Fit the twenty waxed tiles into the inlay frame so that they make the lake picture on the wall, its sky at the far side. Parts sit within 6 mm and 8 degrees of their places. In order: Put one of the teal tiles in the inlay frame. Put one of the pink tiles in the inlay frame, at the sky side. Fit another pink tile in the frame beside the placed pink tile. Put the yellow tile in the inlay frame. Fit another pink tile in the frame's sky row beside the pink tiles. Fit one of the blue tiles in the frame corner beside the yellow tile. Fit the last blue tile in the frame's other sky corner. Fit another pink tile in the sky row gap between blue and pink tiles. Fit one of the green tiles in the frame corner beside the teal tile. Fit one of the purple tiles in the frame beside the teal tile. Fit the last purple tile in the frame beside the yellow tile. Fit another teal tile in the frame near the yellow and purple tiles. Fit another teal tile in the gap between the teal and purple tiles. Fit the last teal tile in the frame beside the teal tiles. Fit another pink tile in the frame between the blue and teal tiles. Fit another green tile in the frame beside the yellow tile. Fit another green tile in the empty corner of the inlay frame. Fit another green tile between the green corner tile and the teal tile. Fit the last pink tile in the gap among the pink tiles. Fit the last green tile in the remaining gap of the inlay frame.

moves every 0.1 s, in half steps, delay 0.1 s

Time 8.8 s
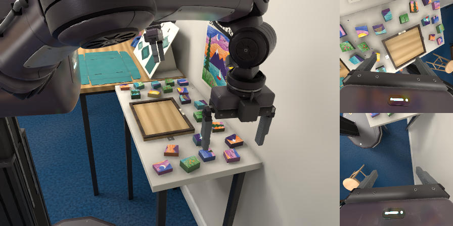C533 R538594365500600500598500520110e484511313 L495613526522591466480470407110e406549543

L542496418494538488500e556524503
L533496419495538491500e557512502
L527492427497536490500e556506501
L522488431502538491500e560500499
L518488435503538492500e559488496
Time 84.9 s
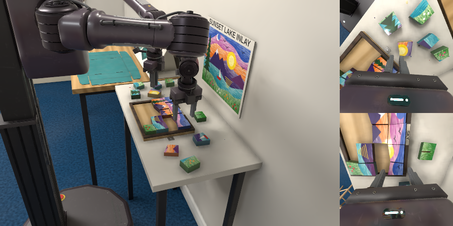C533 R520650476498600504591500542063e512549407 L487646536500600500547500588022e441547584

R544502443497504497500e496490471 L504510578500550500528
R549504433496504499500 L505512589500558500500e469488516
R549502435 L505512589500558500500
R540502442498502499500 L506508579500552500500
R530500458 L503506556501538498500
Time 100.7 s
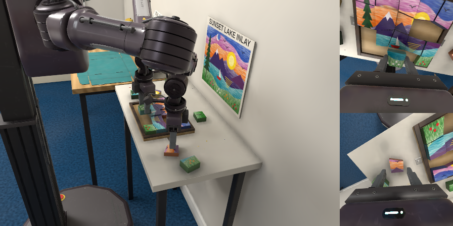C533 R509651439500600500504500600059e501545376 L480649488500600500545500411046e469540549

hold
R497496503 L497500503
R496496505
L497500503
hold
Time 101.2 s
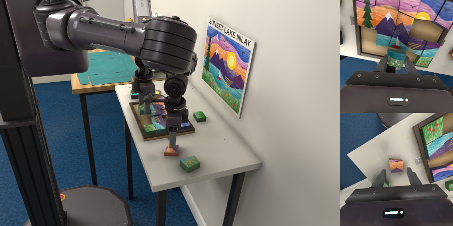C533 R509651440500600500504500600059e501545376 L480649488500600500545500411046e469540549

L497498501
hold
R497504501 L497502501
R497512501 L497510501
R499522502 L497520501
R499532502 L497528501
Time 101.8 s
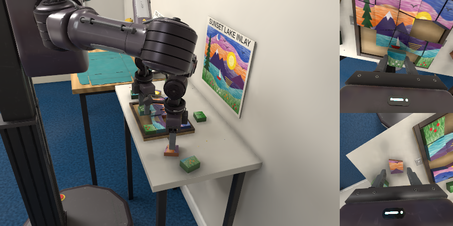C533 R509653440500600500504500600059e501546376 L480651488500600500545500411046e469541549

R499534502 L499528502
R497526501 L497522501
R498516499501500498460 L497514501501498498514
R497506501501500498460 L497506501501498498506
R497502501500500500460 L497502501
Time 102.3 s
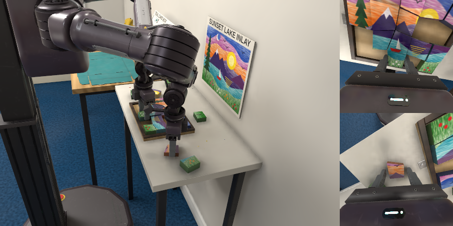C533 R509660440500600500504500600059e502549378 L480657488500600501546500411046e470545548

hold
R497498501500500500460
R497498501500500500460
R498498499500500500490
R498498499500500500490
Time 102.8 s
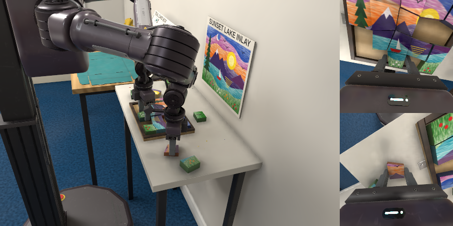C533 R509660440500600500504500600043e502549378 L480657488500600500546500411052e470545548

R497498501500500500490
hold
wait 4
R497486501 L497488501
R497470501 L497478501
R497452501 L497468503
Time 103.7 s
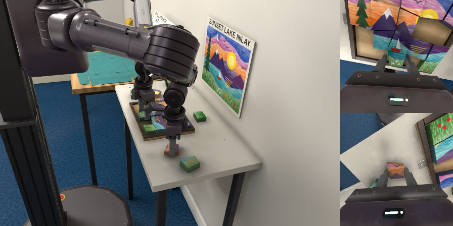C533 R509658440500600501504499600043e502549378 L480656488500600501546500411052e469545548

R497444501498504499500 L495464507498496499505
R497452508498520499500 L491474518500486500500
R498464518500538500500 L488488534500476500500
R496480528500560500500e513498524 L485496548500466500500
R498492535500582500500e517502529 L482498557500458500500
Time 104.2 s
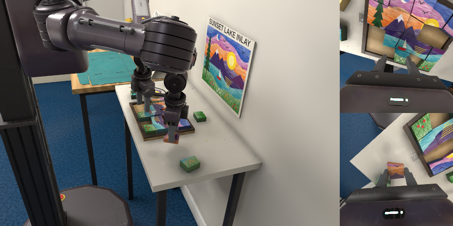C533 R509647442500600501525499597043e501545376 L478650494500600500557500418057e467541554

R499498540500594500500e519510536 L480498561500456500500
R496500541500598500500e519514536 L480500563500454500500
R494500540500600500500e518518538 L480500563500454500500
R498498542500600500500e518516538 L480498563500454500500
R499500540500600500500e516514538 L478500562500454500500
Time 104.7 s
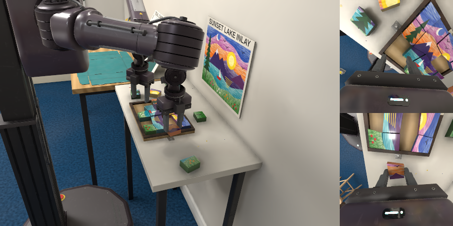C533 R509647453500600500591500540043e506547385 L474649511500600500586500449057e457541569

R499498540500600500500 L480500563500456500500
R496498541500600500500 L480498563500456500500
R496500541500600500500e513504541 L480498563500454500500
R497502539500600500500e512494543 L480500561500454500500
R499502540501598498500e509508539 L481502559500456500500e440512536
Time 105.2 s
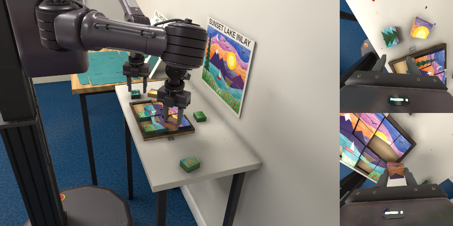C533 R508647465500600500586500449043e509551395 L469650528500600500600500491057e441542583

R498506535503588499500e506520532 L483504553502460501500e444522531
R497508527502572501500e503522527 L485504543502468501500e451516525
R498506516500548500500e502512518 L491502526500480500500e470508513
R500504506500526500500 L495500513500490500500
hold
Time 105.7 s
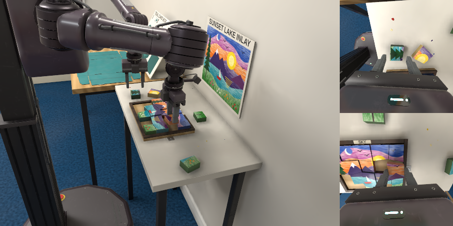C533 R508649472500600500537500407043e511554403 L465651540500600499598500520057e427545591

R498498499
hold
hold
hold
R498500499500502500500
L499500497
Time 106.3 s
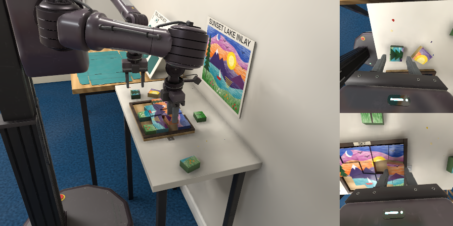C533 R508649473500600500535500406043e511554404 L465651540500600500598500521057e426545591

R499498497 L499500496
hold
L499498497
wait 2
R499506497 L498506499
R499516497 L498514499501504498500
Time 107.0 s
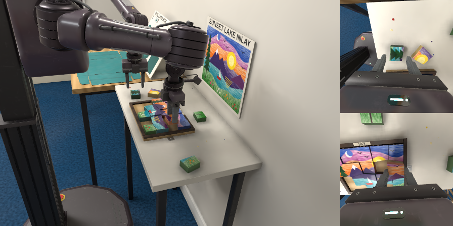C533 R508649473500600500534500406043e511554404 L465651540500600500598500521057e427545591

R499526497500498500500 L499522497
R498530499 L499526497500502500500
R498528499 L498524499
R499520497501500498514 L498518499500500500460
R497510497501500498507 L498510499500500500460
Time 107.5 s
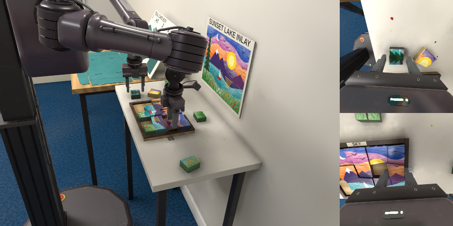C533 R508655473500600500535500406043e511558405 L465657540500600500598500519057e428548591

L499504497500500500460
R498500499
hold
L498498499500500500460
L498498499500500500490
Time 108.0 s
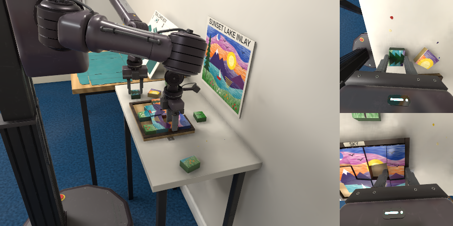C533 R508657472501600500535500406050e510559405 L465658540500600500598500519042e429549590

L498498499500500500490
L499498497501500498490
hold
hold
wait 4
R499500496
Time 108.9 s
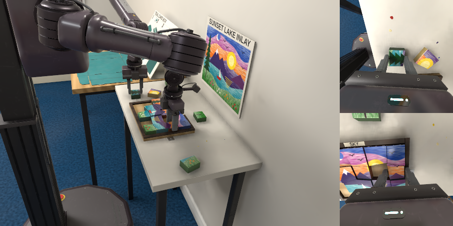C533 R508657472501600500535500406050e510559405 L465658539500600500598500519042e429549591

hold
hold
hold
R499488497 L498486499
R501478498 L498470499
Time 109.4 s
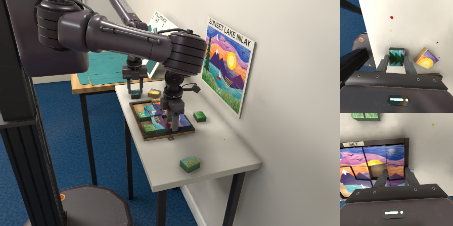C533 R508657472500600500535500406050e510559404 L465658540500600500598500519042e429549591

R502468501 L499454497
R508466507500502500515 L500446494
R531474526 L512452479501498503500
R556486545500504500500e507492553 L526466458501496503500
R579498564499508502500e506492579 L541486432500492500500
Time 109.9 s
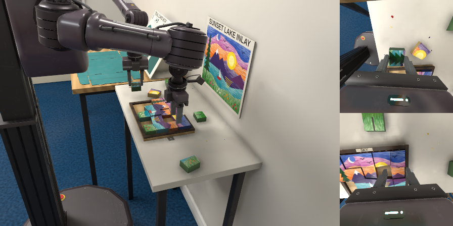C533 R513650476501600500534500406058e511556406 L467646536500600500598500520042e428544591

R591502577500508500500 L552500412500490500500e597504443
R586500573501506498500 L553506411500490500500e596506432
R572500562501506498500 L545504421501490498500
R547500540 L526504444
R522498521501502498500 L513502471498498499500
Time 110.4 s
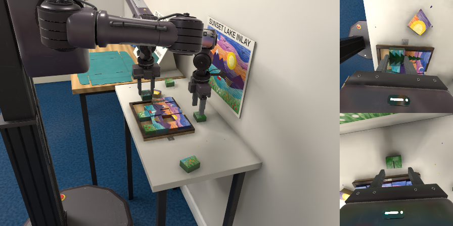C533 R536651495500600500527500404065e510555429 L480647515500600501596500529042e451545576

L503500491
L499500497
R499500497
hold
R499500497
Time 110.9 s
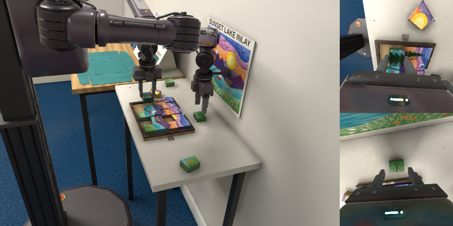C533 R538651497501600500527500404065e510556433 L481647513500600500596500529042e454546573

R499506497 L498506499
R499514497 L498514499
R499526497 L498524499
R497532497 L500530500
R497528497 L499526497
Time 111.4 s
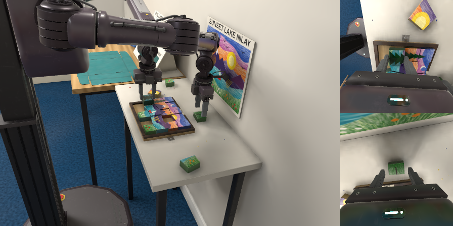C533 R538655496500600500527500404065e509558434 L482651513500600500596500529042e454548573

R498518499502500501460 L499518497501500498515
R498510499502500501460 L498510499501500498506
R499504497500500500460 L498504499
hold
R496498499 L498500499
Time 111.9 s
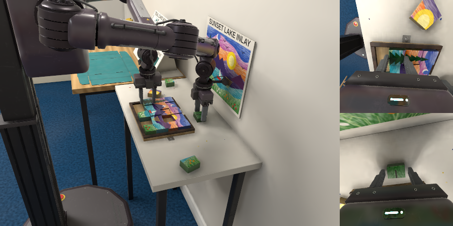C533 R538659496500600500527500404057e509561434 L482655513500600500596500529048e455550572

R496498499500500500460
R498498499500500500490
R499498497500500500490
R497498497500500500490
hold
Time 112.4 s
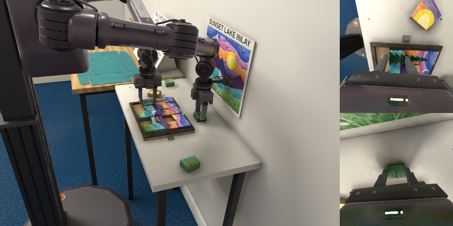C533 R538659496500600500527500404050e508561435 L482655513500600500596500529048e455551572

hold
hold
R498498499
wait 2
R499484497 L498490499
R499470497 L498482499
R498454499 L498476499
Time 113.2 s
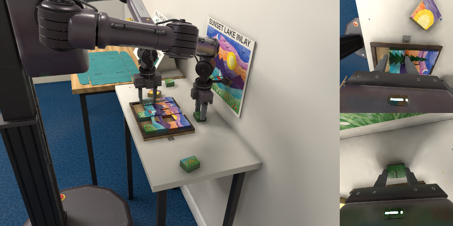C533 R538658496500600500527500404050e509560434 L482655513500600500596500529048e455550572

R496446499500496500500 L499474502500500500508
R497450497500484500500 L505480515
R497464497500468500500e501464503 L511490529
R496480501500442500500e500460513 L516496546
R489492502500420500500e499464515 L520498558
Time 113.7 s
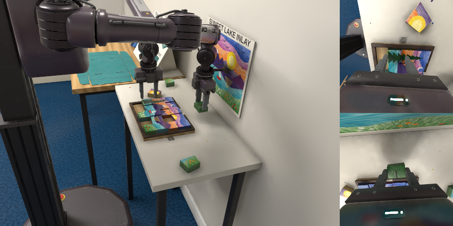C533 R538646496500600500539500408050e510552432 L483650517500600500596500529048e452547575

R469498504500406500500e496470511 L524498564500502500500
R449498507500400500500e497478508 L523498566
R428500512500398500500e497486509 L523500566
R414500516500396500500 L524498564500502500500
R409496518500396500500 L524498564
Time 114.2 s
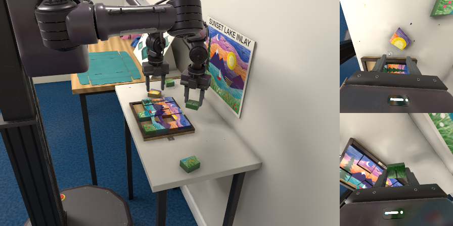C533 R527646498500600500596500472050e510544433 L490650534500600500596500528056e445545581

R407498518500398500500 L523498566
R407498516500398500500e487472531 L525498566502502501500
R407500516500396500500e485472537 L526498564
R407500516500398500500e481474542 L524498564
R407500518500398500500e477476547 L524498564501502498500
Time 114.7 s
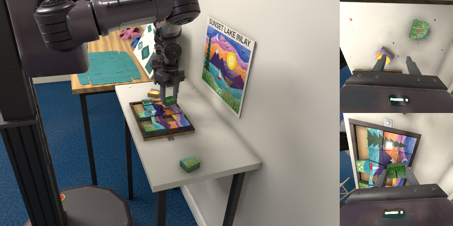C533 R502646504500600500576500565050e507537440 L497650553499600500596501526056e441544584

R407502516500398500500e471476551 L524500564
R409502517500402500500 L525500562
R417506513500414500500 L520502552
R430508511502430501500 L516502540
R456506505502456501500 L508500524
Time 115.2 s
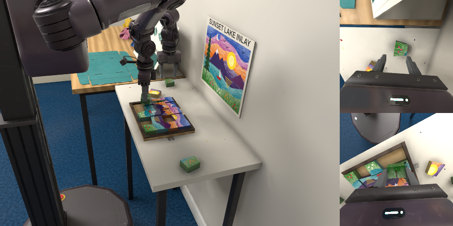C533 R478647509501600500494500600050e499531454 L504650570500600500597500525056e440544584

R476502502499480502500e497510509 L503498510500502500500
R490500499499492502500 L502498501
R497500497500498500500 L501498498
hold
hold
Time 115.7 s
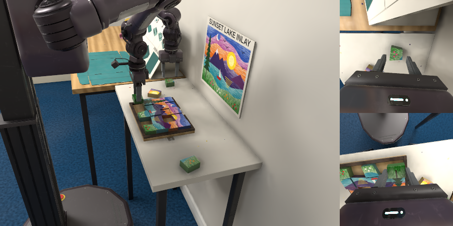C533 R471648510500600500472500596050e497532457 L505651574500600500597500524056e441544584

R500506500 L498504499
R503514499e506526500 L499512497
R501524498e512540496 L499522497
R501530498e506536502 L499526497
R499526497e504528501 L497522497502502501500
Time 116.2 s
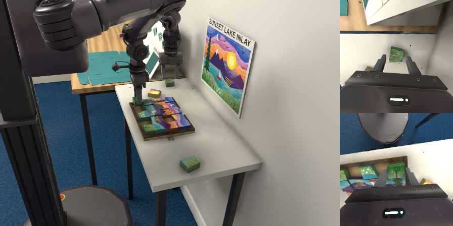C533 R471652510500600500472500596050e498536457 L505655574500600500597500525056e442546583

R499518497501500498514e504526499 L497514497503502499460
R499510497501500498507 L497508497500500500460
R499504497 L499502497500500500460
L499500497
R499500497 L499498497500500500460
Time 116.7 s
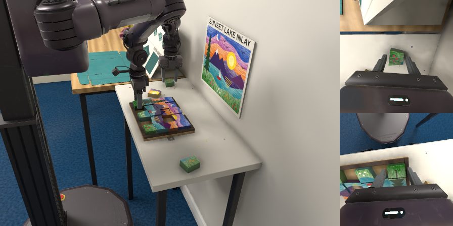C533 R472656510501600500472500596064e499542458 L505658574500600500597500524047e443548583

L498498499500500500460
L499498497500500500490
L499498497500500500490
L499498497500500500490
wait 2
R499490497 L497486497
R499480497 L497470497
R500472494 L499452497
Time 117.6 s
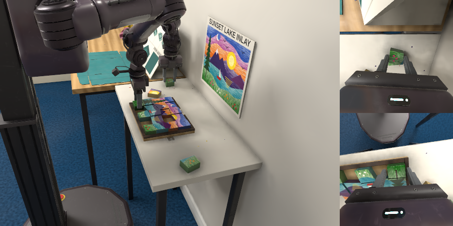C533 R472656510501600500472500596057e499541457 L505657574500600500597500524041e442547583

R503470486500498500503 L496444494
R516478467500496500500 L492450480500498500500
R531488443500496500500 L486464463
R548496417500494500500 L476480436500496500500
R557500399499492502503e534476410 L468492416500494500500
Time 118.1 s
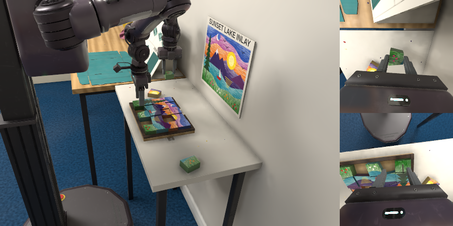C533 R475650504501600500470500595058e502536450 L504645570500600500597500525041e439541585

R562498392500490500496e526472403 L463498406500494500500e510498495
R562498392500490500500e522478397 L461500406500494500500
R562498392500490500500e521506376 L461498406500494500500
R562500392500490500500e516536353 L460498403499494502500
R560502390500490500500e501552343 L462500404499494502500
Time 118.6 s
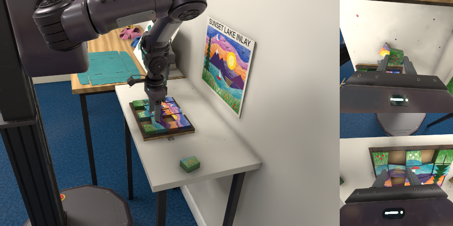C533 R493649475500600500461500592056e510532421 L494644546501600500595499530041e440541584

R563500389500490500500e482550349 L462500404500494500500
R562500391498490499500e467542365 L462498404500494500500
R562500392498490499500e458524385 L460498405500494500500
R562500392500490500500e450522402 L461502407500494500500
R560500396500490500500e449520416 L462506410498494499500
